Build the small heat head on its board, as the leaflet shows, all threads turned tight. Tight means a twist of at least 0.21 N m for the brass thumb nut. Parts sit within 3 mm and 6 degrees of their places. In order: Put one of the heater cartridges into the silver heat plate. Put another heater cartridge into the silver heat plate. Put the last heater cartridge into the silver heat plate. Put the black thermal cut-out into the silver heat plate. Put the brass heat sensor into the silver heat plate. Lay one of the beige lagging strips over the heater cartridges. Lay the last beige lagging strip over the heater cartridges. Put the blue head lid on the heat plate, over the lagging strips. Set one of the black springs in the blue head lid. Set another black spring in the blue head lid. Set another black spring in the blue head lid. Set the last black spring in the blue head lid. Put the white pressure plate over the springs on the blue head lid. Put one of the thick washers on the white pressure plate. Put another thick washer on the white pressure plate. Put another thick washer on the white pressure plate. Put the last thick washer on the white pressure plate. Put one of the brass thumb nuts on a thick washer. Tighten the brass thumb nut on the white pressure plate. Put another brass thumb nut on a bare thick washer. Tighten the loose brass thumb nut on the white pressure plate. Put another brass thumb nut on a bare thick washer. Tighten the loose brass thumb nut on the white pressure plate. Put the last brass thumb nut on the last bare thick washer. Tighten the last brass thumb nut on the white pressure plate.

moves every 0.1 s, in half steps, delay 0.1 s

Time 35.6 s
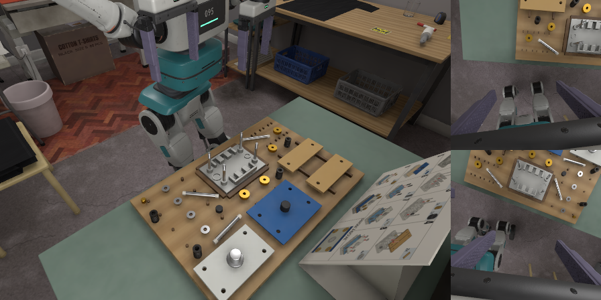C543 R471580410500600500443500418128e397526417 L524595454500600500443500418128e559547518

hold
B500500497
B500500490
B500500480
R498500500 B500500469
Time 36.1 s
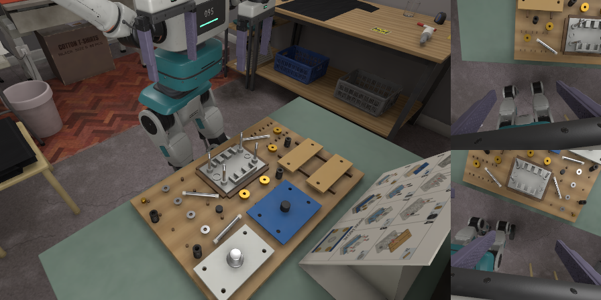C543 R470580410500600500442500419128e396526417 L524595454500600500442500419128e559547517

B500500459
L498500498 B500500451
B500500443
R498500500 B500500437
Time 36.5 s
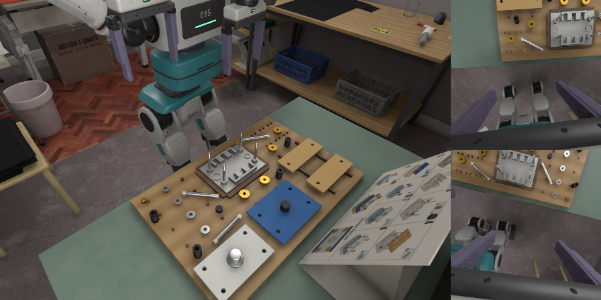C543 R454580410500600500431500428128e384526425 L513595445500600500431500428128e558547505

B500500431
B500500427
B500500424
B500500422
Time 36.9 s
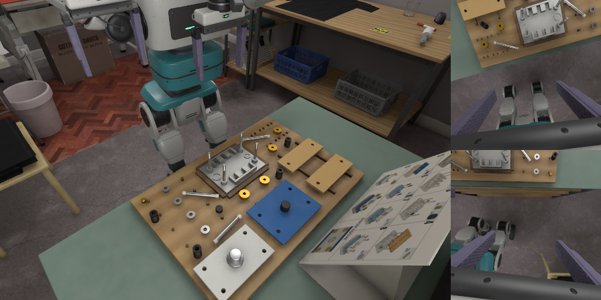C543 R430580413500600500417500444128e366526443 L496595434500600500417500444128e553547484

B500500422
B500500423
B500500425
B500500429
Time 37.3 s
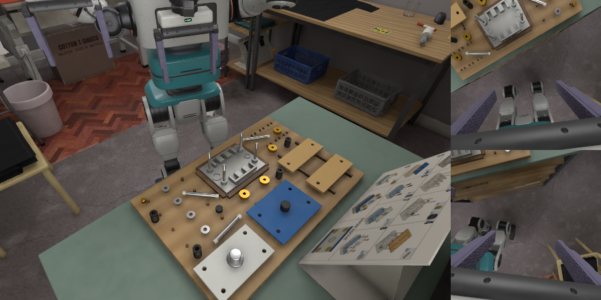C543 R408580422500600500407500463128e350526467 L477595428500600500407500463128e541547462

B500500435
B500500441
B500500449
B500500457
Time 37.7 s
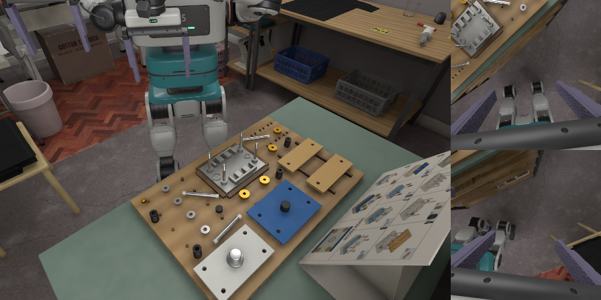C543 R389580434500600500401500483128e342526490 L458595426500600500401500483128e528547446

B500500466
R502500498 B500500475
L502500500 B500500486
B501500497
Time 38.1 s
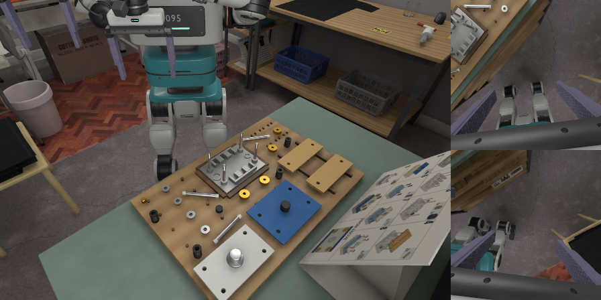C543 R380580442500600500400500495128e339526503 L447595427500600500400500495128e519547439

B505500510
B511500524
R502500496 L502502496 B518501539
B524501551
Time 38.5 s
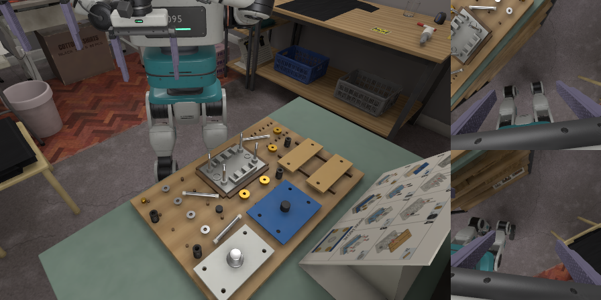C543 R384580436500600500401500490128e340526498 L452595424500600500401500490128e522547439

L504500499 B528501561
R502500498 B530502567
B532502570
B532502569
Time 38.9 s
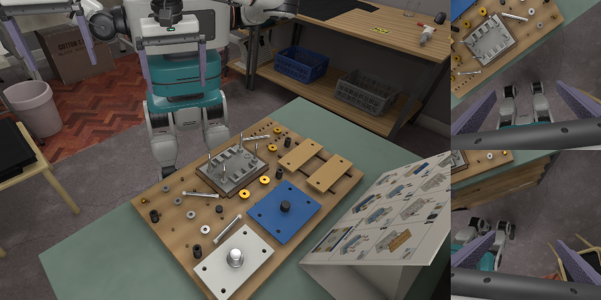C543 R400580413500600500404500474128e348526465 L469595413500600500404500473128e537547440

B529502564
B525502556
B521501546
R498500502 B515500533
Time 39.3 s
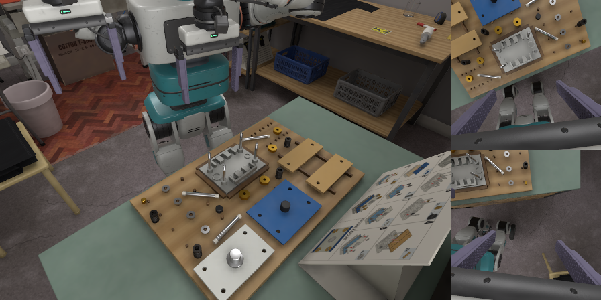C543 R425580391499600501411500455128e363526431 L493595404500600500411500455128e554547444

L498500500 B508500518
R496500501
L496498501
R498500502 L498500500
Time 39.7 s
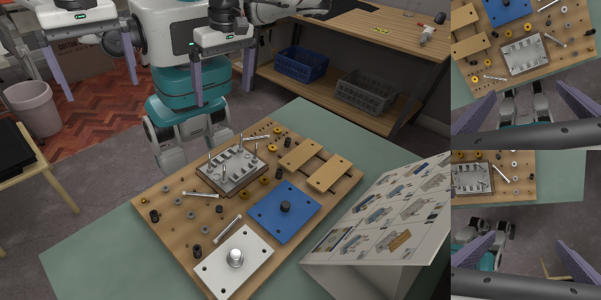C543 R433580385499600500414500449128e369526421 L500595403500600500414500449128e559547446

hold
hold
hold
hold
hold
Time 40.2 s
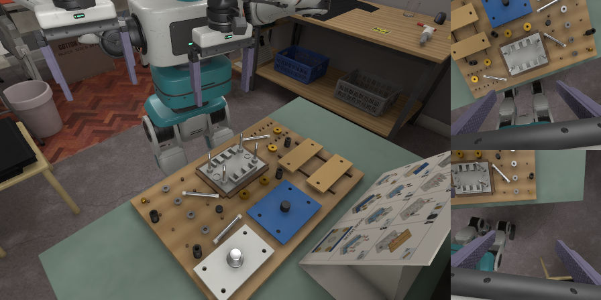C543 R433580385500600500414500449128e369526421 L500595403500600500414500449128e558547446

R496500498500504498500
R493502495500508496500
R487504490503514494500
R482508486503522490500
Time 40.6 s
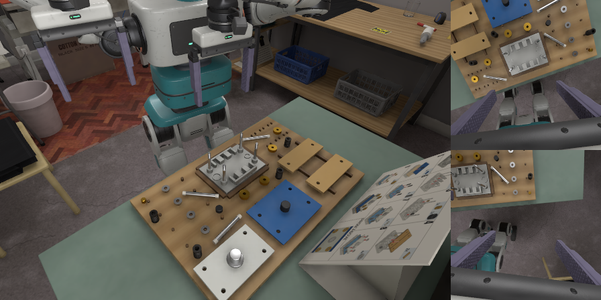C543 R432580384502600501412502453128e368527421 L500595403500600500414500449128e558547446

R478512483505528489500
R474516481508532487500
R474522479510536485500e465560490
R476528479512538483500e464572485
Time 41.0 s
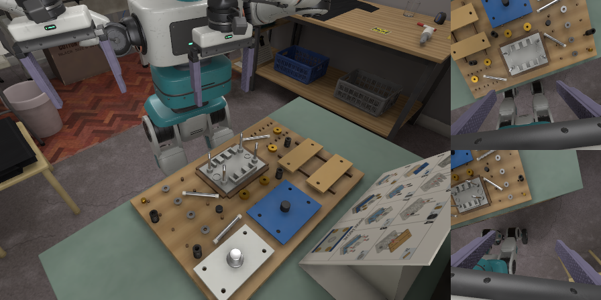C543 R427583381512599504404513475128e362535421 L500595403500600500414500449128e558547446

R480536479516540484500e470574482
R489544478520540484500e477578477
R499552478524540487500e484586470
R509556477526540487500e495588463
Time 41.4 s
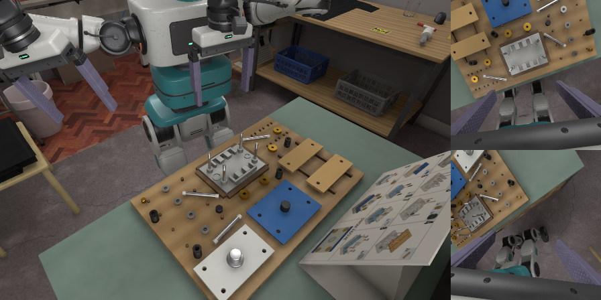C543 R423590376526596510403526503128e354552417 L500595403500600500414500449128e558547446

R523558477528536489500e505588456
R535556478527532493500e517582448
R547552478526530499500e529578443
R555542477524526503500e540566438
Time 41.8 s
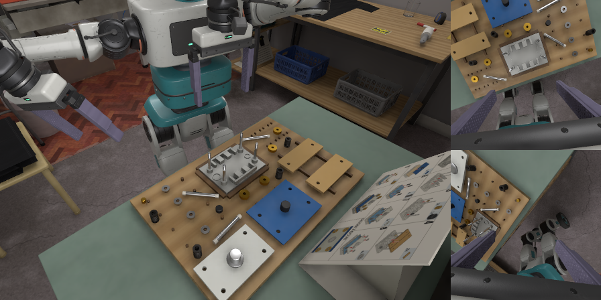C543 R429604371539590522412528539128e355572408 L500595403500600500414500449128e558547446

R562534473519522506500e548544439
R564526474513518510500e554530442
R565518476510518513500e557518445
R567512478508516515500e561504447
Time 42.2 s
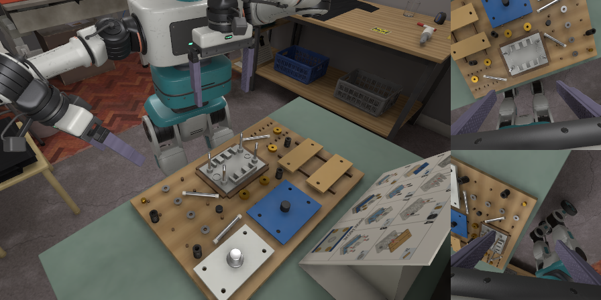C543 R443611365538588528419517556128e366583394 L500595403500600500414500449128e558547446

R565506478502516518500e563488449
R563502480497516522500e562478455
R557496479495516522500e563472460
R551492478491514521500e561466465
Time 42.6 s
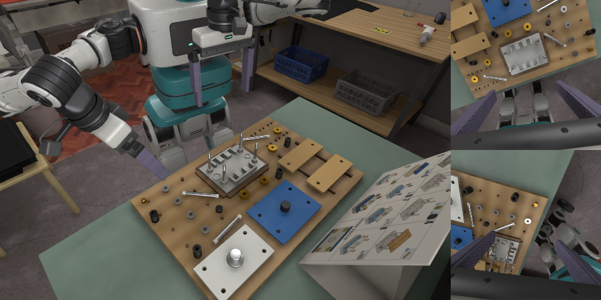C543 R457612360527593526425503566128e381581382 L500595403500600500414500449128e558547446

R545488479487514523500e558462473 Le500500500
R539484479485516520500e551458480
R533482480484516518500e546456486
R525482481484514518500e539460491
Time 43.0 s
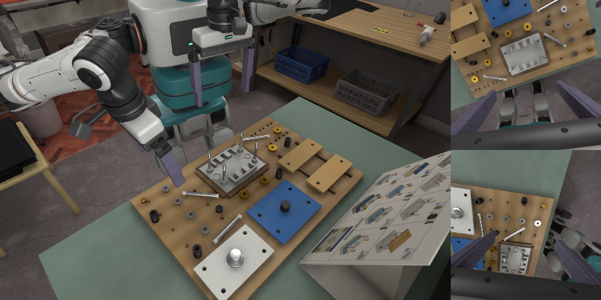C543 R466610356514597517432497573128e394573376 L500595403500600500414500449128e558547446

R518482482486512516500e535462494
R514482484486512512500e531468496
R512484487487510508500e520478498
R507488491491506505500e514482500
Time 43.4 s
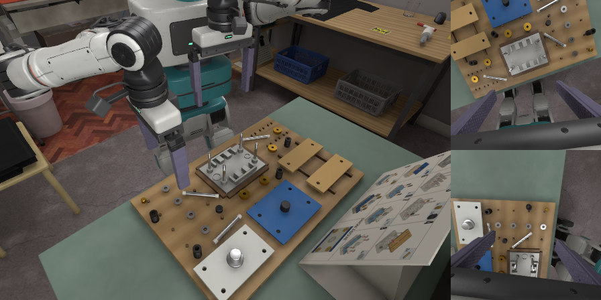C543 R471605351502600504441498581128e403564374 L500595403500600500414500449128e558547446

R505492493496504503500
hold
R500500500498500500500
hold
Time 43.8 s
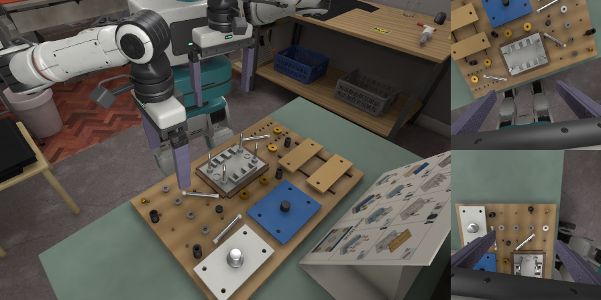C543 R472604350500600500443500582128e405562374 L500595403500600500414500449128e558547446

R500500500500500500500
L500500500500500500460
L506504503500490500460
Re500490502 L513512508500476500460e514482516
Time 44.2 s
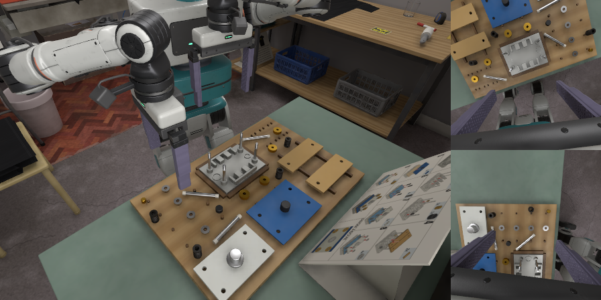C543 R472604350500600500443500582128e405562374 L500595403500600500414500448128e558547446

L524522517500468500500e527480526
R500498500500500500460 L535530525500464500460
R504506502500508500460e498494502 L545540530500464500460
R507516507500522500460e496488503 L552548535500464500460
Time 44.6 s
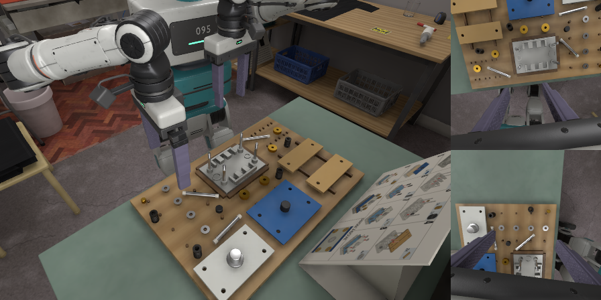C543 R472604350500600500444500583128e405561374 L506601407500600500430500429059e564545451

R513530512500530500500e498496502 L558550539502464500469
R518546516500532500500e502506498 L558550539502466500500
R523560523500532500460e507518495 L558550537500466500500
R527570526500532500460e509524493 L558550537500464500500
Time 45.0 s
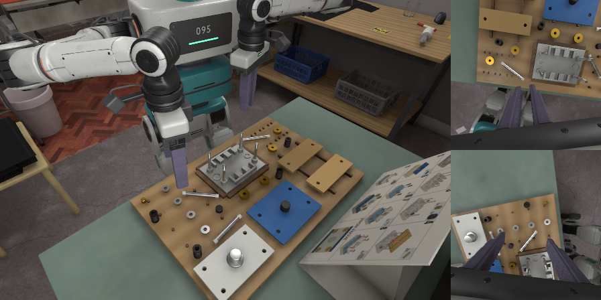C543 R475612353500600500464500593078e405560375 L519612415500600500452500412018e577549459

R529574528500530500460 L558550537500464500500
R531574528500530500478 L556550539502466500500
R529570526500532498500 L554546537502466500500
R525562523500532498500 L547542530500464500500
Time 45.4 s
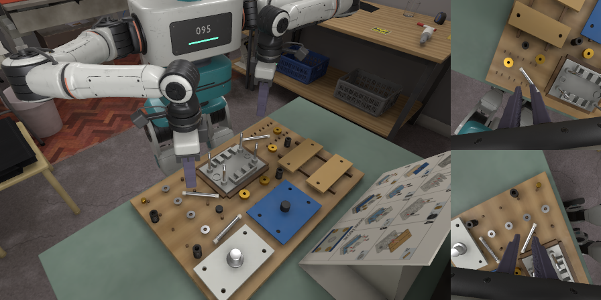C543 R481627359499600500484500599026e408565373 L530622423500600500474500403018e588554470

R518548518500532500500 L537532525500464500500
R512534514500530500500 L526522517500466498500
R507520507500522498500 L515512510502474498500
R502506502500510498500
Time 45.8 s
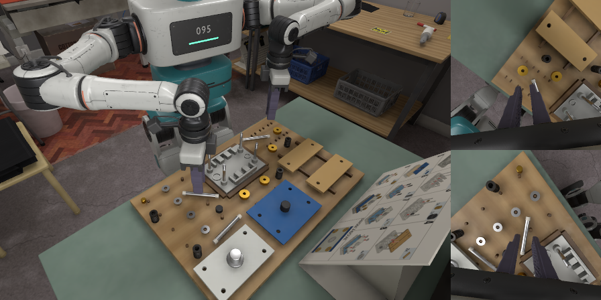C543 R485638363499600500511500599026e411570372 L539630428500600500504500400018e594558479

R500500500 L500500500500498500500
L500500500
hold
R500506498500498500500
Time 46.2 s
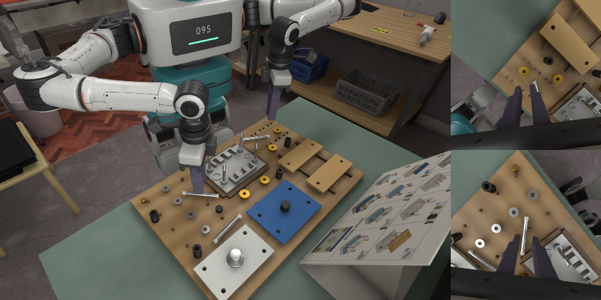C543 R485639363500600500513500599026e411570372 L539630429500600500506500400018e594559479

R500514496500496500500
R500524496500496500500
R500530498500496500500
R500528498
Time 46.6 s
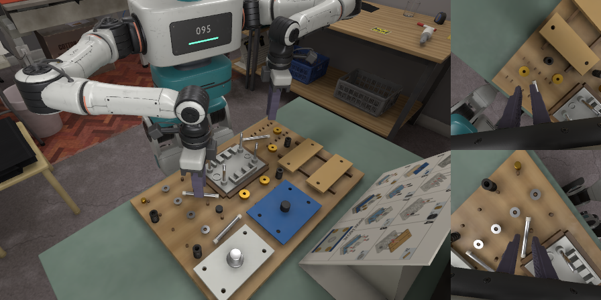C543 R485643363500600500511500599026e411571372 L539630429500600500506500400018e594559479

R500522498
R500514500
hold
hold
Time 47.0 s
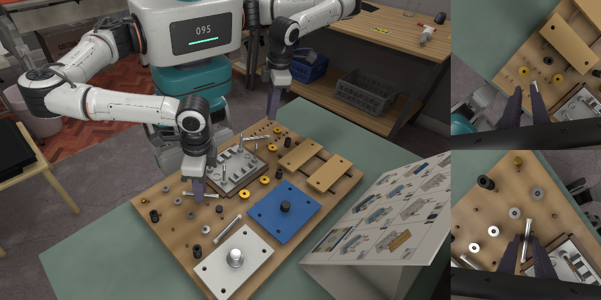C543 R485647362500600500510500599026e411574372 L539630429500600500506500400018e594559479

R500500500500500500483
R500500500
hold
hold
hold
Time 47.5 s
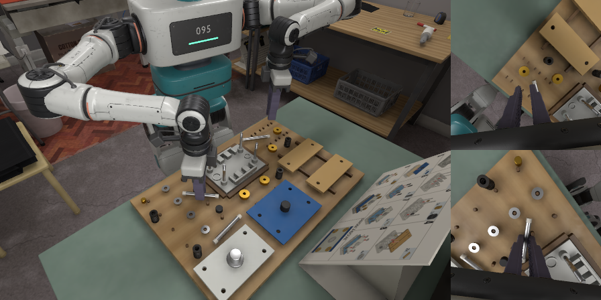C543 R485647362500600500510500599011e411574372 L539630429500600500506500400018e594559479

hold
R500496500500500500497
R500482500
R502462502500502500500
R503438504500514500500
R509420509500524500500e508458503
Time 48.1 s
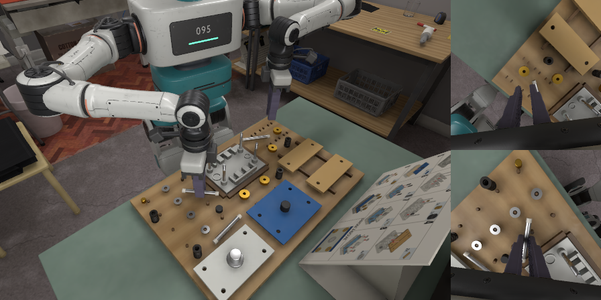C543 R486643363500600500511500599011e411572372 L539630429500600500506500400018e594559479

R519412523500530500500
R532416536502532502500
R546436550502532502500
R555462559500532500500
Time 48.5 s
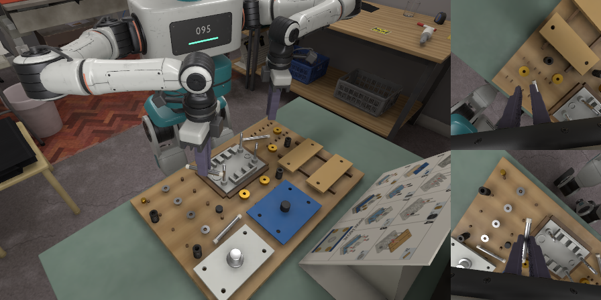C543 R490624367500600500532500595011e415563372 L539630429500600500506500400018e594558479

R557496563500532500500
R555526561500530500500
R546554550500530500500
R534566538500532498500
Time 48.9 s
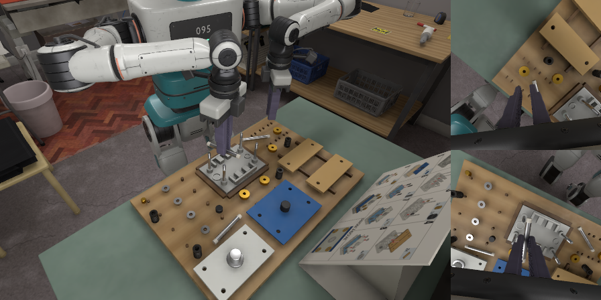C543 R502622381499600500554500584011e428560373 L539630429500600500506500400018e594558479

R521556525500532498500
R510536513500528498500e514506502
R505518505502516500500
hold
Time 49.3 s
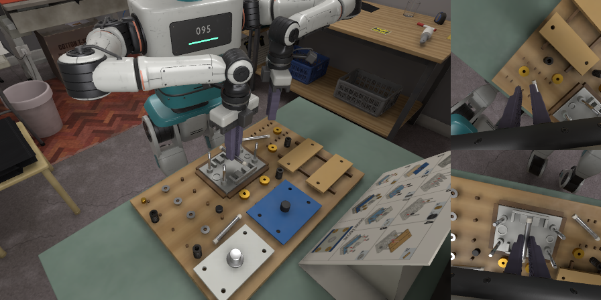C543 R507633386500600500570500571011e434564373 L539630428500600500506500400018e594559479

R500500500
R500500500500500498500
hold
hold
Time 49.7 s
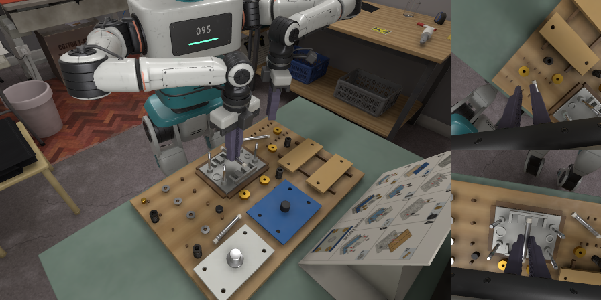C543 R508635387500600501574500568011e434564373 L539630429500600500506500400018e594559479

R498512500
R498524500
R498526500
R500518500
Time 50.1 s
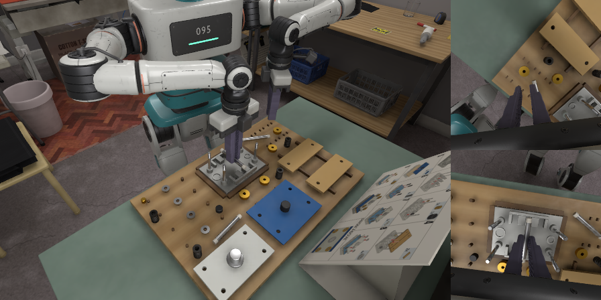C543 R508637387500600501574499568011e434565373 L539630429500600500506500400018e594559479

R500514500
R500512500
R500514500
R500514500
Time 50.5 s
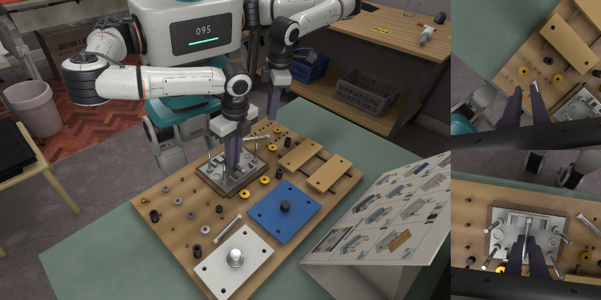C543 R507641387500600501574499568011e434567373 L539630429500600500506500400018e594559479

R500510500
R500502500498500500500
hold
R500500500
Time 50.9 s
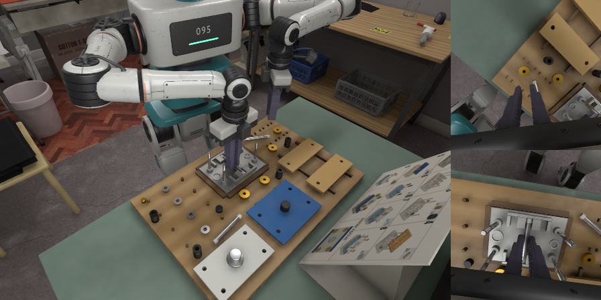C543 R507643387500600500574500568011e434568372 L539630429500600500506500400018e594559479

R500500500500500500505
hold
hold
hold
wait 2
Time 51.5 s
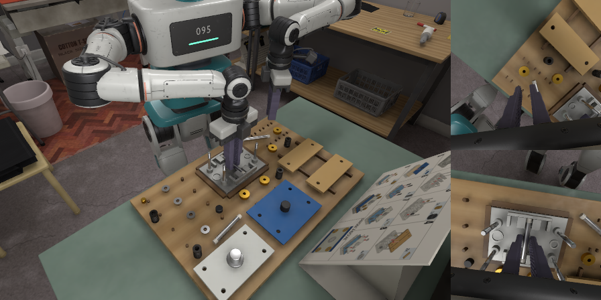C543 R507643387500600500573500568016e434568372 L539630429500600500506500400018e594559479

R500498500
R500484500
R500468500500498500500
R499452494500484500500
R498440488500470502506
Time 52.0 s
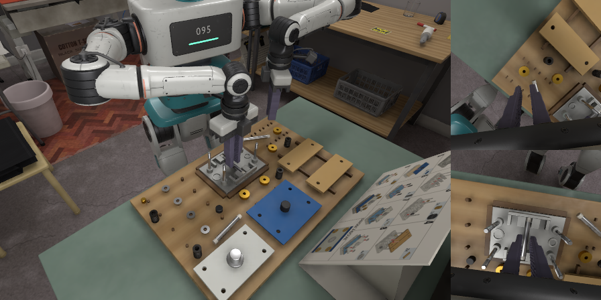C543 R508641387500600500573500568016e434566373 L539630429500600500506500400018e594559479

R497436471500466502500
R497438455500466500500
R495450441502464500500
R493466431500464500500
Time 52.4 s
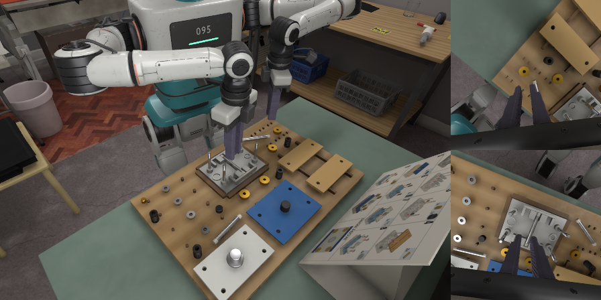C543 R507626381500600500554500584022e432561373 L539630429500600500506500400018e594559479

R493480423500464500500
R492490418500464500500
R492502418498464500500
R492512418498466500500 L498502498
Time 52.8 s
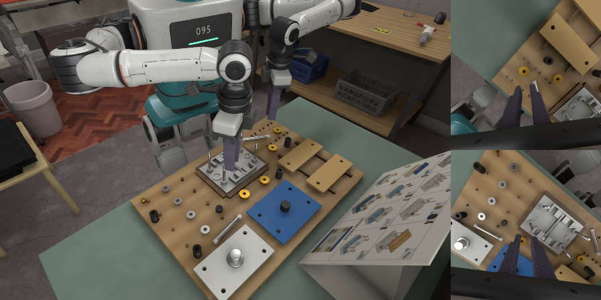C543 R505620364500600501529499596022e431561373 L539630429500600500506500400018e594559479

R494520421498466500500 L493508493500494500500e495492491
R495524425498464500500 L484518486500490500500e491498479
R494530435498464500500 L473528474500488500500e483506462
R495530447498464500500 L467534470500486500500
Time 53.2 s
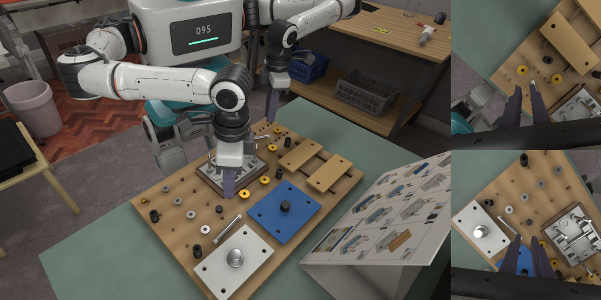C543 R504623349500600501506499600022e434564373 L538631427500600500509500400018e593558477

R496526463498464500500 L471530472500486500500
R499518476498466500500 L480520481500488500500
R499508488498480500500 L489510491
L496504498498498502500
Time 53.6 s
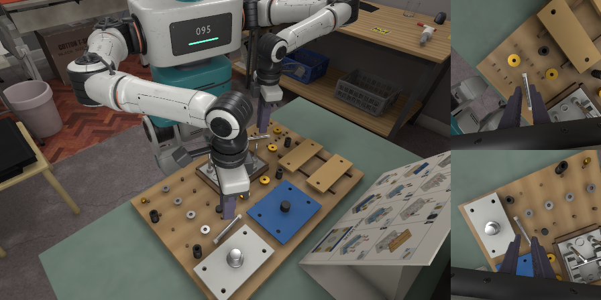C543 R503630338500600501476499597022e437568373 L531638421500600501520501402018e589560468

L500500500
R500500500500500500500
hold
hold
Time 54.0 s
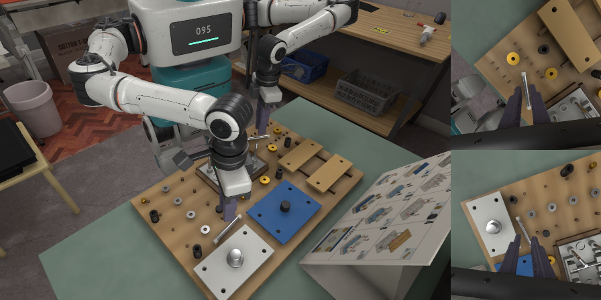C543 R503630337500600500473500596022e437568373 L531638421500600500521500402018e589561468

L500510500
L500520500
L500528500
L500532500
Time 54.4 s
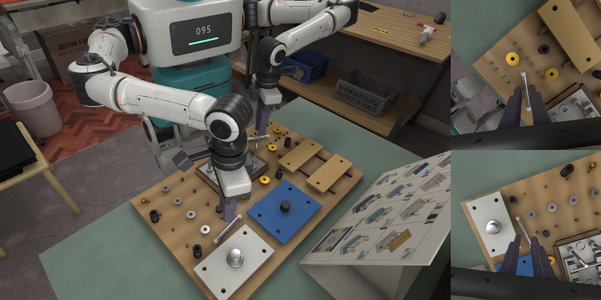C543 R503630337500600500473500596022e437568373 L531640421500600500521500402018e589562468

L500528500
L500518500
L500510500
hold
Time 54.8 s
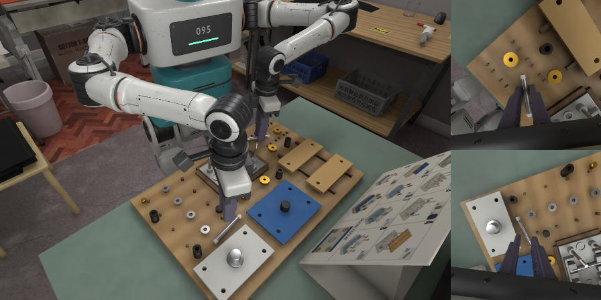C543 R503630337500600500473500596022e437568373 L531646421500600500521500402018e589565467

L500500500
L500500500500500498491
hold
hold
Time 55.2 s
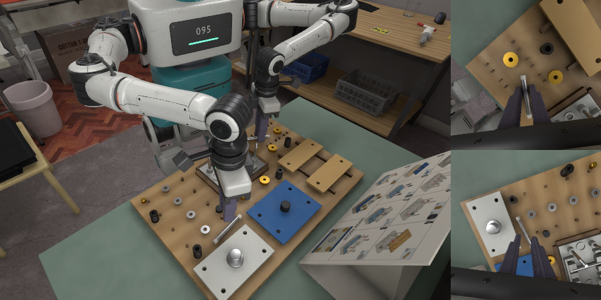C543 R503630337500600500473500596022e437568373 L531647421500600500521500402018e589565467

hold
L500496500
L500484500500504500497
L498468500500510500500
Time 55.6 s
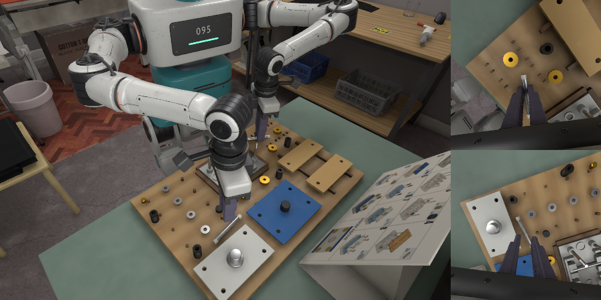C543 R503630337500600500473500596022e437568373 L531647421501600500521500402011e589565467

L497454496500520500500
L496444487500532502500
L489440478500538500500
L484438468500538500500
